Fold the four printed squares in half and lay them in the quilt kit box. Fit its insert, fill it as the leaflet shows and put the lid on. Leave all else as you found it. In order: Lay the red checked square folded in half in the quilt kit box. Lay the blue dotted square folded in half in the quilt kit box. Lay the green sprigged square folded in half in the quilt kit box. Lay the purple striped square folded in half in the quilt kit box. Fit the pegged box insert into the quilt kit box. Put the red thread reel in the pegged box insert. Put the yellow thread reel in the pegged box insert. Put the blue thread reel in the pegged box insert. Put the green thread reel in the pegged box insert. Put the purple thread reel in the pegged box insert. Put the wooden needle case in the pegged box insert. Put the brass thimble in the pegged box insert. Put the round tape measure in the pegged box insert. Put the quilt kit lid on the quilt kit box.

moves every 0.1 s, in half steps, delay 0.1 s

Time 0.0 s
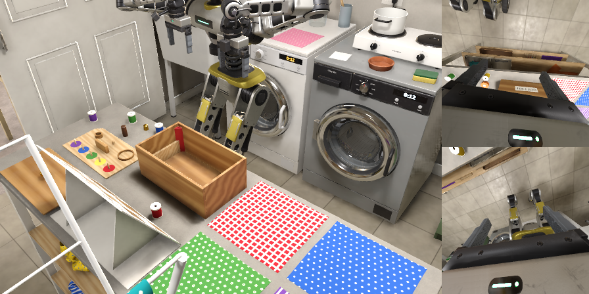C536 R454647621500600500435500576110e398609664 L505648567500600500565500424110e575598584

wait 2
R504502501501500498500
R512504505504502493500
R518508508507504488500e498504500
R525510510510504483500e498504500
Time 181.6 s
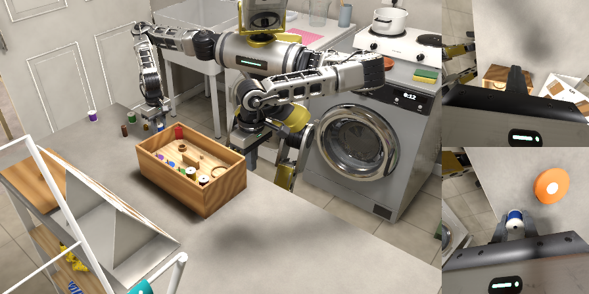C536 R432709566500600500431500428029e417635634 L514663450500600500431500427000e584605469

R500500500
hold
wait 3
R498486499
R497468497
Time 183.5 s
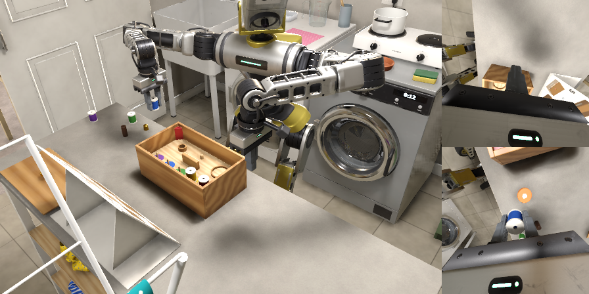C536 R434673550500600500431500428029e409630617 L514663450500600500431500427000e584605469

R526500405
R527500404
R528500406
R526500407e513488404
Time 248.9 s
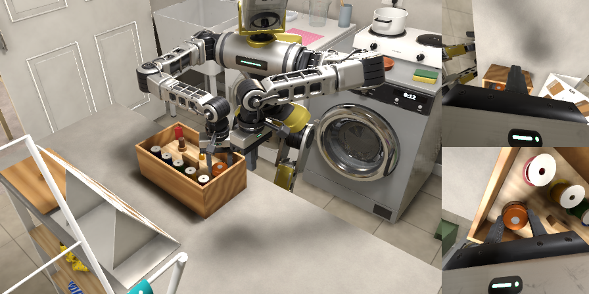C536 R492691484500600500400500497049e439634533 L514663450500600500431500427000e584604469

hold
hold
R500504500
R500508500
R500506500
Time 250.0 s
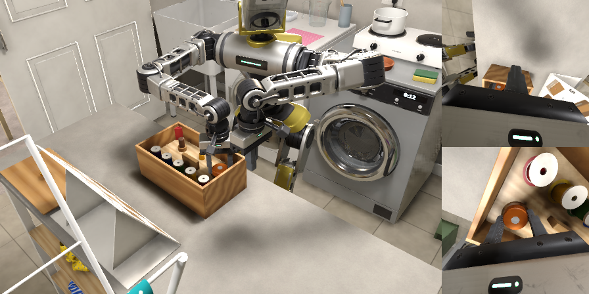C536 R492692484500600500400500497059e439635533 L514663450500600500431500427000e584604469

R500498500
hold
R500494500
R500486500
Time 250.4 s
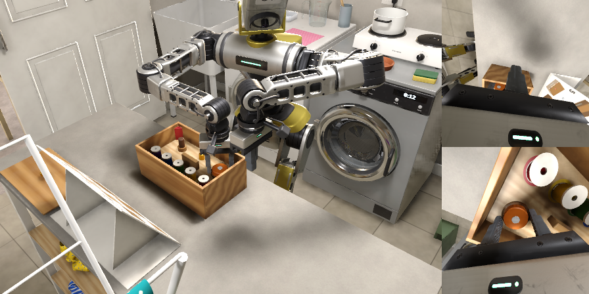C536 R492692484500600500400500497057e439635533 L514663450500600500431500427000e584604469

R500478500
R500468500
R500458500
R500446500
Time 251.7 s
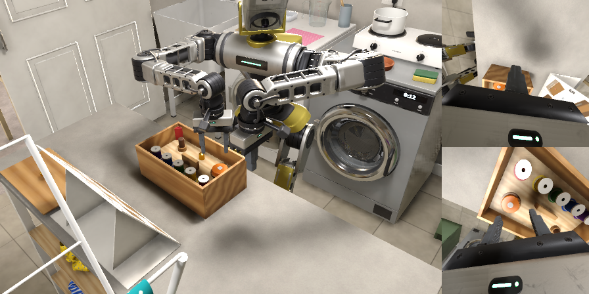C536 R487673486499600498400499501057e435626537 L514663450500600500431500427000e584604469

R416496550495520503500
R414498551495520503500
R414496551493518504500
R416496550493518504500
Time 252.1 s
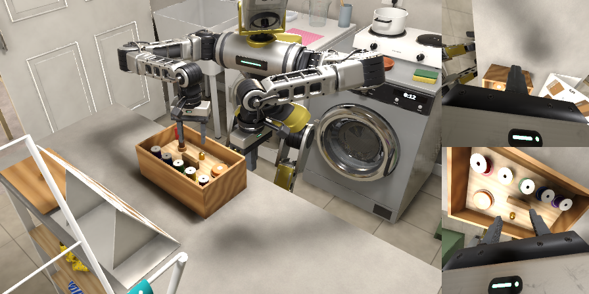C536 R469672497496600494401497516057e421624552 L514663450500600500431500427000e584604469

R416496550495520503500
R414498551495520503500
R414498551495520503500
R416498550495520503500e477500590
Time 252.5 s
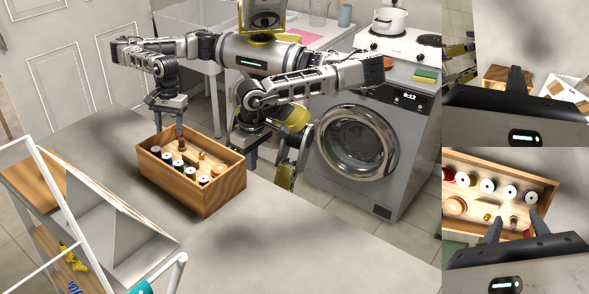C536 R450671508492599489405496531057e411626571 L514663450500600500431500427000e584604469

R416496550495518503500
R415496548493518506500
R411502533493516506500
R409510515493514504500
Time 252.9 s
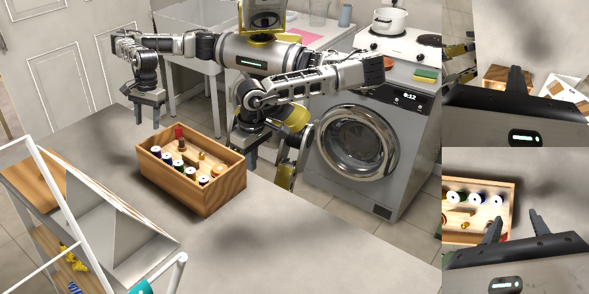C536 R431670519488598485410495544057e407627592 L514663450500600500431500427000e584604469

R406516497493512504500
R405520485491510504500
R404520481491508504500
R402520481491508506500
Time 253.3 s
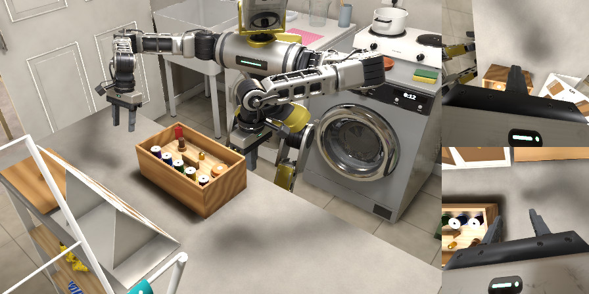C536 R410673519483597480415496553057e406631600 L514663450500600500431500427000e584604469

R402520479491508506500
R404520479489508505500
R404520479489508505500e499504490
R404520479491508506500e499504482
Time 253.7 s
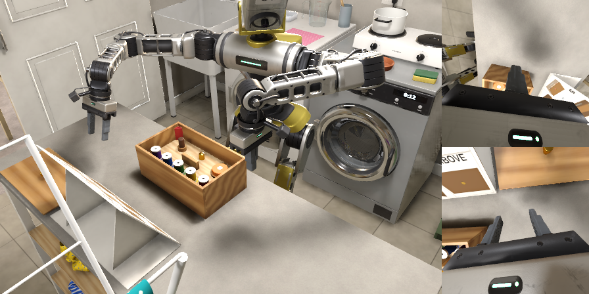C536 R388678515479594475419497558057e406633600 L514663450500600500431500427000e584604469

R404520479491508506500e500508475
R406520478489508505500e498508469
R406520478489508505500
R410520479491508506500
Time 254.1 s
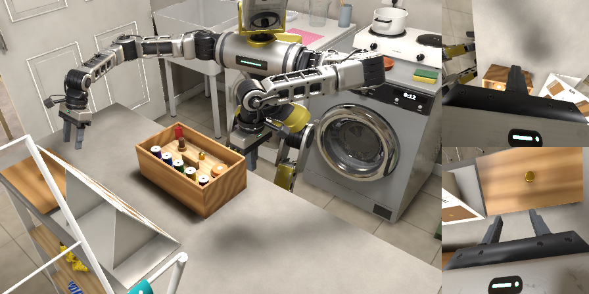C536 R367682511474592470422499563057e406634595 L514663450500600500431500427000e584604469

R427528479491506506500
R445538479491502506500
R460546479493500506500
R470548479495500505500
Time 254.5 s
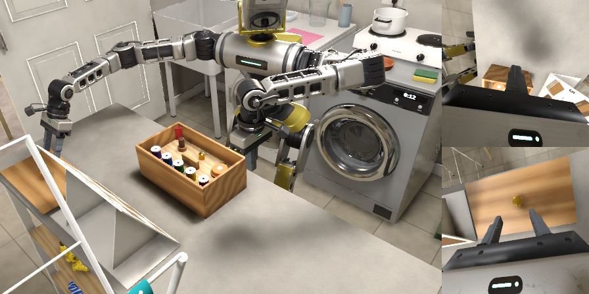C536 R350689507469589465425500566057e407638586 L514663450500600500431500427000e584604469

R479540481495500503500
R486528487
R494514493
hold
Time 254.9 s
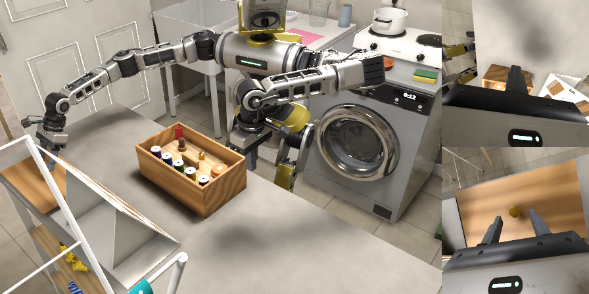C536 R344698504467587463425500566057e408643579 L514663450500600500431500427000e584604469

hold
R500500500
R500502500500500502494
R497510497
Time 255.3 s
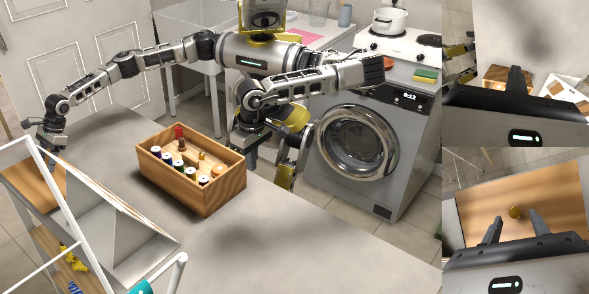C536 R344698503467587463425500566057e409643579 L514663450500600500431500427000e584604469

R494520493500500500495
R493524489
R491526490
R492522492
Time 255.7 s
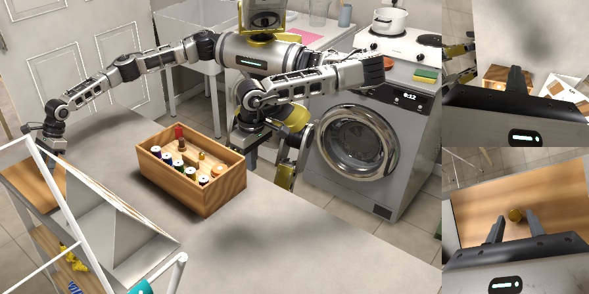C536 R343702502467587463425500566045e410645575 L514663450500600500431500427000e584604469

R494520493
R497512495
hold
hold
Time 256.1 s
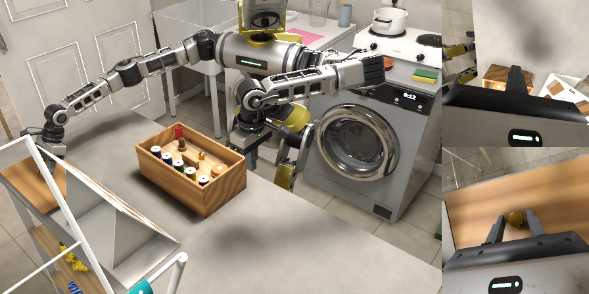C536 R342706500467587463425500566045e412647570 L514663450500600500431500427000e584604469

R500500500500500500460
R500500500500500500460
R500500500500500500460
hold
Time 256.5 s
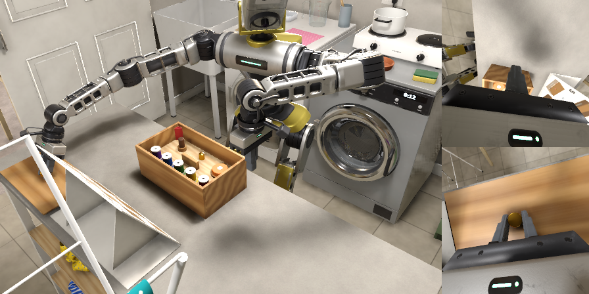C536 R342706500467587463425500566027e412647570 L514663450500600500431500427000e584604469

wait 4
R499490502
R500478506
R501466510
R505464513
R511460518
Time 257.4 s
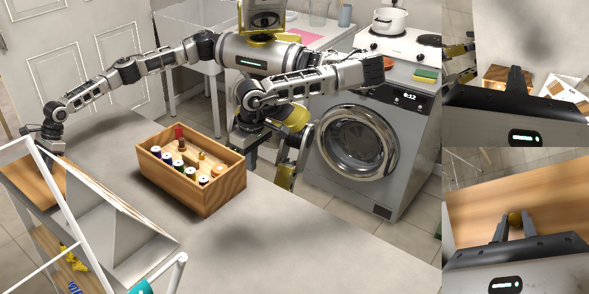C536 R342702502467587463425500566027e410645573 L514663450500600500431500427000e584604469

R514456523e484472551
R520452532
R529452540
R531452542
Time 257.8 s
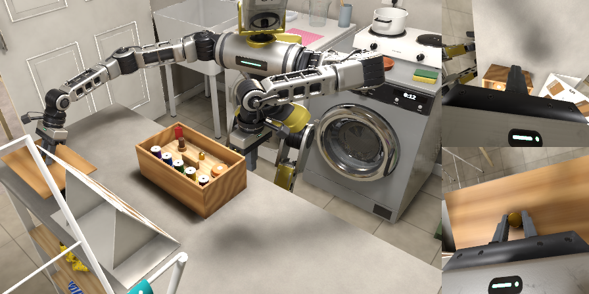C536 R345693507467587463425500566027e407640585 L514663450500600500431500427000e584605469

R535452543
R544454545
R549454547
R554454550
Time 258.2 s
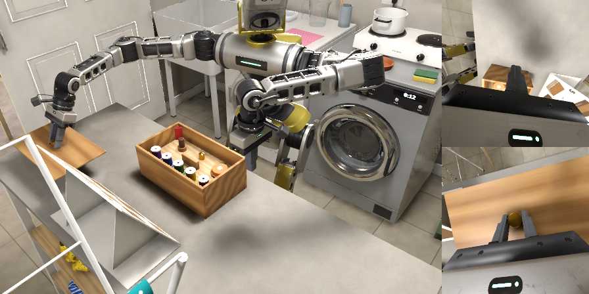C536 R353683517467587463425500566027e406636600 L514663450500600500431500427000e584604469

R556454550500502500500
R558456549
R558458549
R560458543
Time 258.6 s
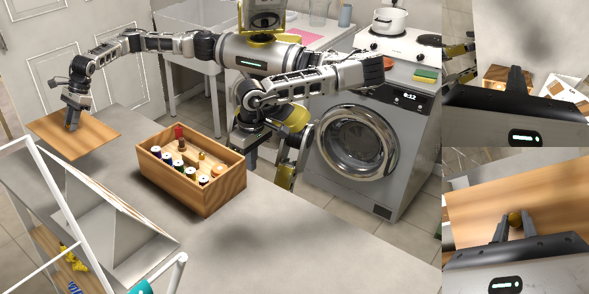C536 R366674528466587463426500567027e409634616 L514663450500600500431500427000e584604469

R566464531
R573476511
R578486491
R581490479
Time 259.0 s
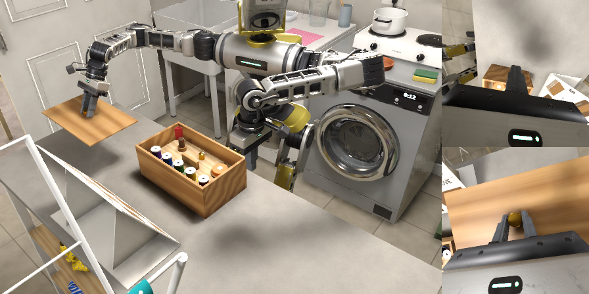C536 R380668535466587463426500567027e412633625 L514663450500600500431500427000e584604469

R585492477
R585494479500500500500
R585494479e491492471
R585494479500500498500e489486466
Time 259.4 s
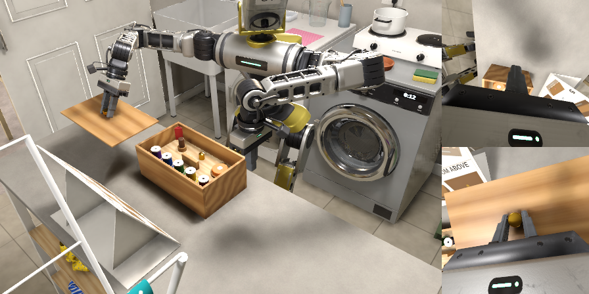C536 R399666531466587464426499568027e411633621 L514663450500600500431500427000e584604469

R583492477
R580494476500500500500
R580496472
R574498465
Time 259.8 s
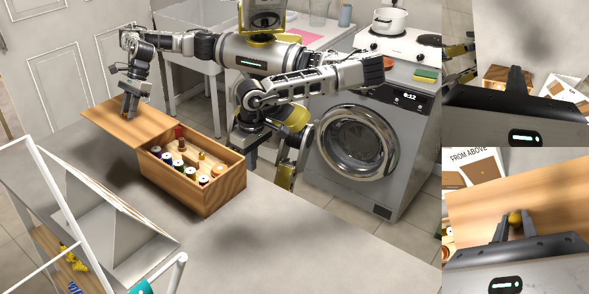C536 R417665526466587464427500568027e408631611 L514663450500600500431500427000e584604469

R568500458
R565500457498500500500
R565500457
R565500457e512484410
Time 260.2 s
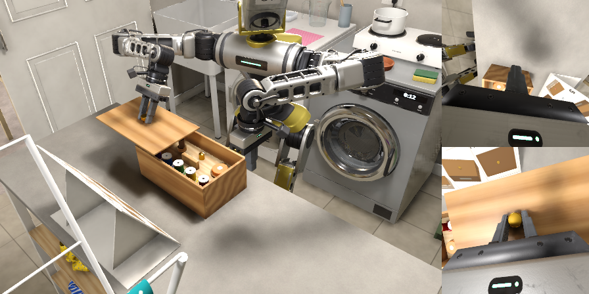C536 R433666517465586463427500569027e406629592 L514663450500600500431500427000e584604469

R563500455
R563500455
R565502457
R565500457
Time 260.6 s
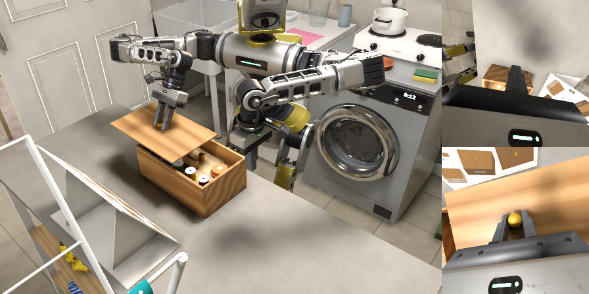C536 R447666507465586463427500569027e410626572 L514663450500600500431500427000e584604469

R563500457500500498500
R555504464e534492440
R544508470
R531510478
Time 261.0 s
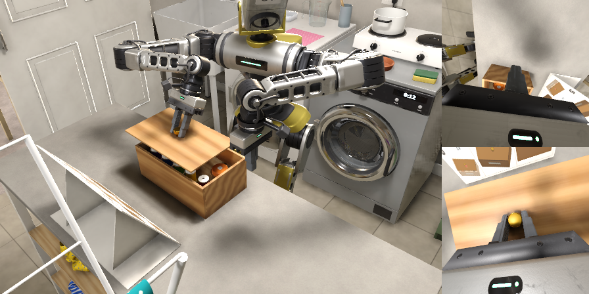C536 R461667498466587464428500569027e418625556 L514663450500600500431500427000e584604469

R521514484
R516516488
R512514491
R505508497
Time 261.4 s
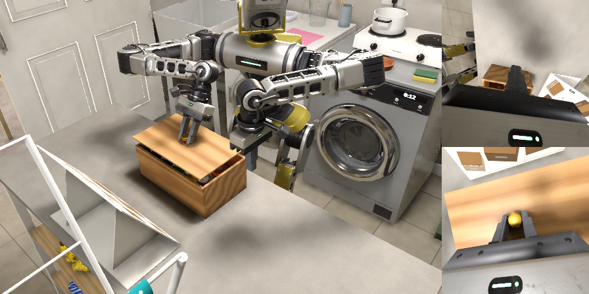C536 R466671494466587463427501569027e422627550 L514663450500600500431500427000e584604469

hold
hold
R500496500500500502500
hold
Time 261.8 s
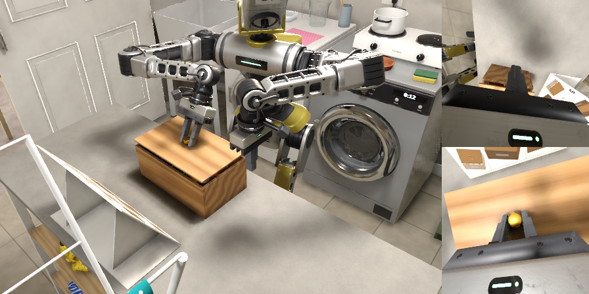C536 R467672493466587463427501569027e423627549 L514663450500600500431500427000e584604469

hold
R502504501
R502512501
R502512500
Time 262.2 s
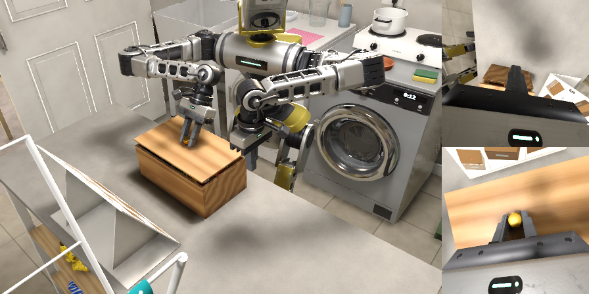C536 R467672493465587464427500569027e423627549 L514663450500600500431500427000e584604469

R500508500
R500508500
R500508502
R500506500
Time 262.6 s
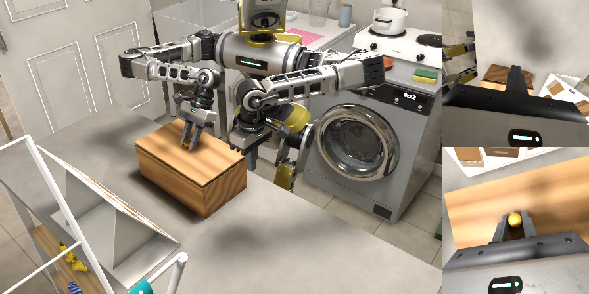C536 R467675493465587464427500569027e423629549 L514663450500600500431500427000e584604469

R500506502
hold
R502500501
hold
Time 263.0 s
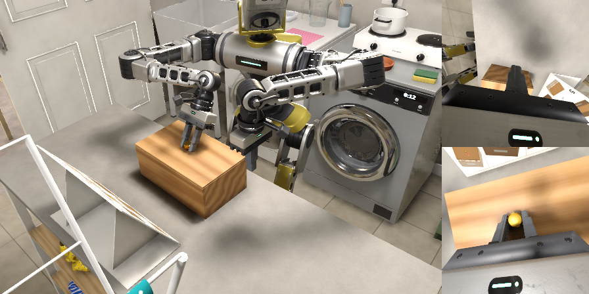C536 R467677493465586463427500569027e423630549 L514663450500600500431500427000e584604469

hold
R502500500
R502504500
R500506500
R500508500
R500512500
R500514500
hold
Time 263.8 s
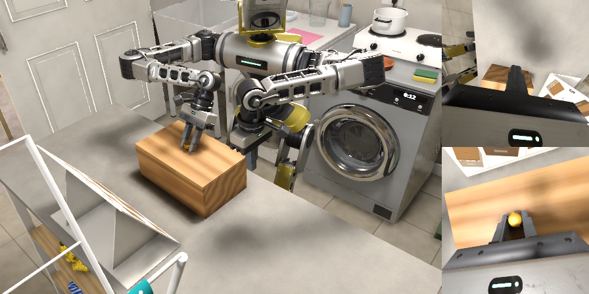C536 R467677493465586463427500569027e423630548 L514662451500600500431500427000e584604469

hold
R500512500
R500508500
R500504500
R500502500
R500498502
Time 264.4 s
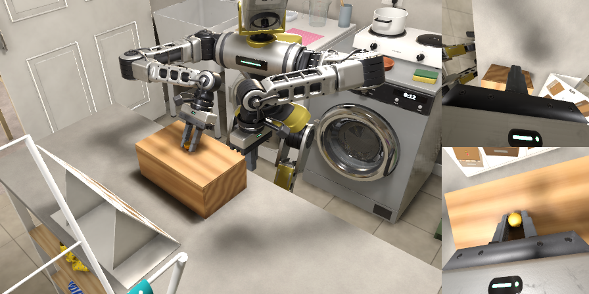C536 R467677493465586463427500569027e423630548 L514663450500600500431500427000e584604469

R502494501
hold
hold
hold
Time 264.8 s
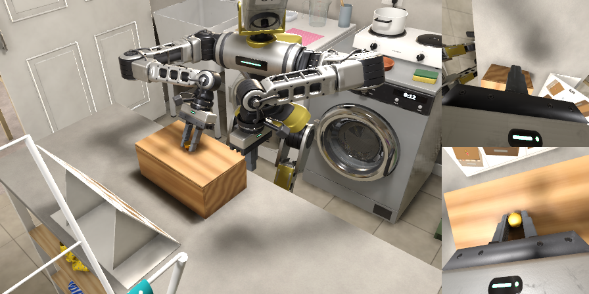C536 R467676493465586464427500569027e423630548 L514663450500600500431500427000e584604469

R500500500
R500506500
R500510500
R498512500
R498518499
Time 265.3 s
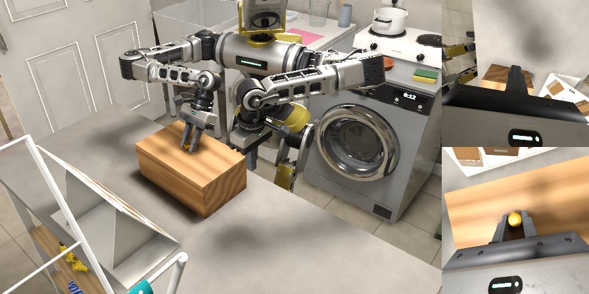C536 R467677493465586463427500569027e423630548 L514662450500600500431500427000e584604469

R498520499
R498522499
hold
hold
R498516500
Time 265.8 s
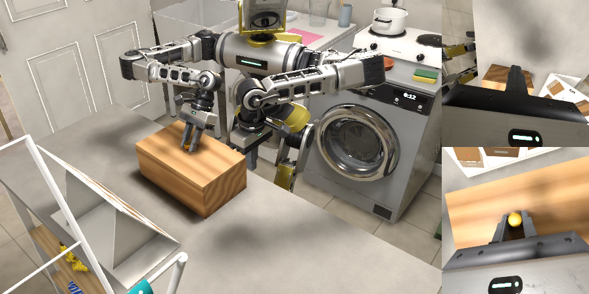C536 R467677493465586463427500569027e423630548 L514662451500600500431500427000e584604469

R500512500
R500506502
R500502502
R500500502
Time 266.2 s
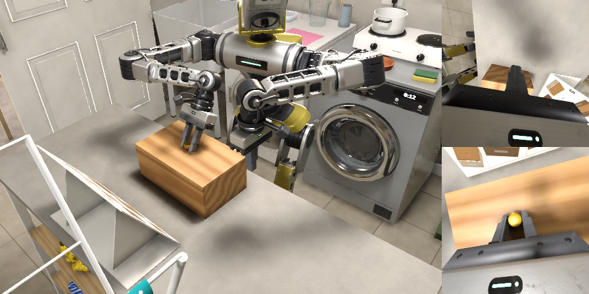C536 R467677493465586463427500569027e423630548 L514663450500600500431500427000e584604469

Re502492500
hold
hold
R500502502500502500540 L500500500500500500540
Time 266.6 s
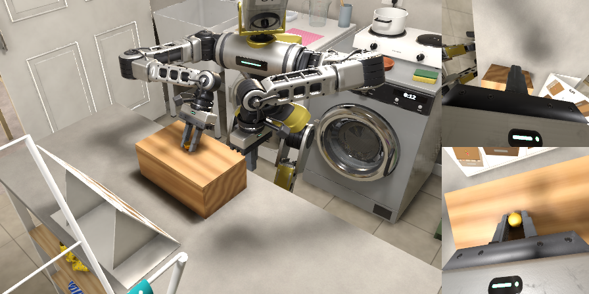C536 R467677493465586463427500569027e423630549 L514663450500600500431500427000e584605469

R500502502500502500540 L500500500500500500540
R500502502502500500540 L500500500500500500540
R500502502502500500540 L500500500500500500540
R500502502502500500540 L500500500500500500540
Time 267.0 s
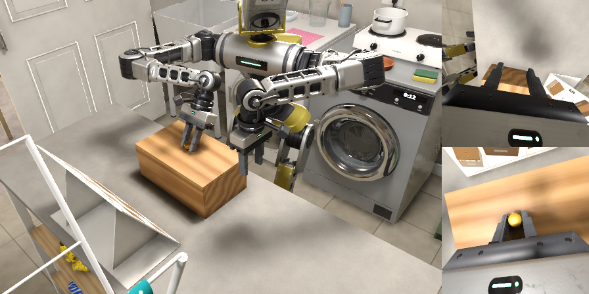C536 R467677493465586463427500569029e423630549 L514662450500600500431500427064e584604469

R500502500500500500540 L500500500500500500531
R500502498500500500540 L500502500
R500502498500500500526
hold
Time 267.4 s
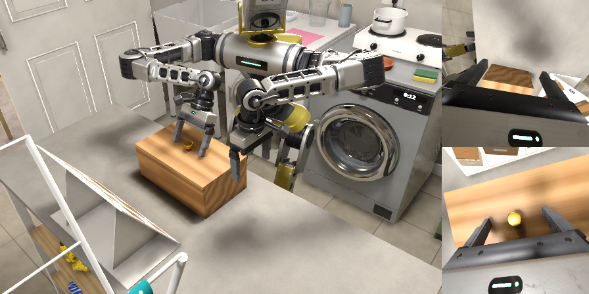C536 R467677494466587464427500569110e423630549 L514663450500600500431500427110e584605469

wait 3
R500500500
R502490501 L501498498
R505478505 L503494497
R508466508 L505490497
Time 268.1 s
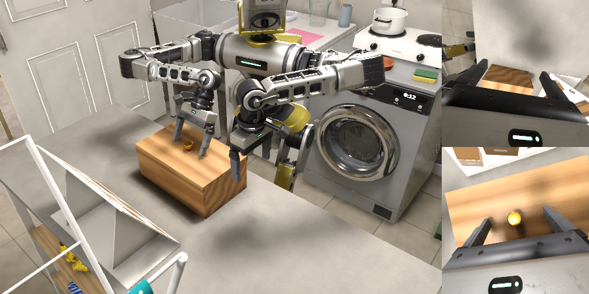C536 R467675494466587464427500569110e423629548 L514662450500600500431500427110e584605469

R509458512e504462501 L505488495
R509454512e505446505 L506486492
R506456515e505440511 L509486494
R487462522e491446531 L513486495
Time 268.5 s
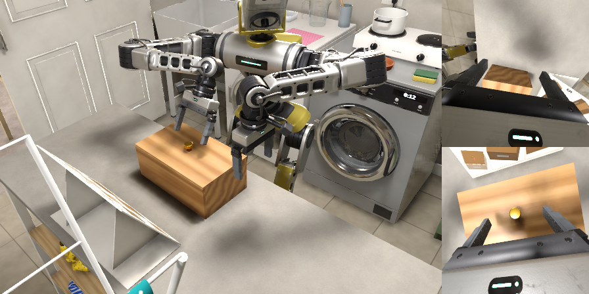C536 R469666496466586463427500569110e424621549 L516659449500600500431500427110e585604469

R464466528 L517484494
R447468534 L520482491
R437468538 L524480490
R434466539 L527480491
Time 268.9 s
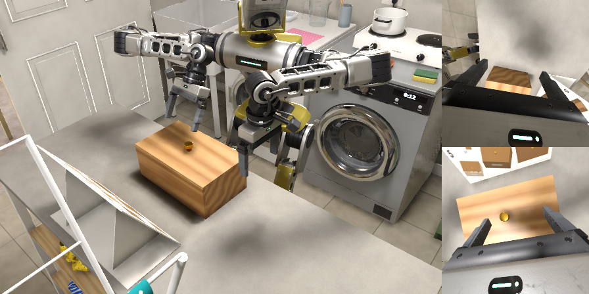C536 R461658503466587463427500569110e419614559 L520656447500600500431500427110e588603470

R434468539 L527480491
R439470536 L525482492
R446474532 L522484490
R461480524 L517488494
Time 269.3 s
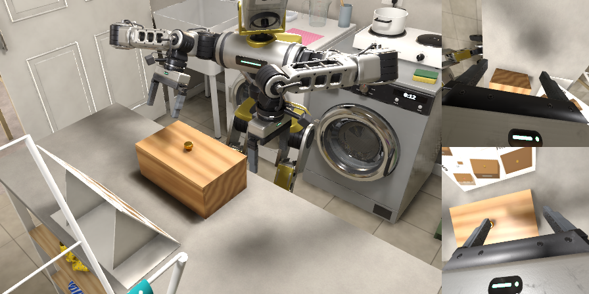C536 R447651511466587463427500569110e411615576 L525651445500600500431500427110e592603471

R473488515 L509494496
R485494508 L505498497
hold
hold
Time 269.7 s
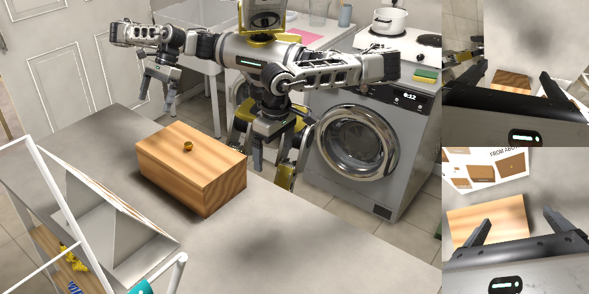C536 R441649514466587463427500569110e409616583 L527650444500600500431500427110e594603472

hold
hold
hold
hold
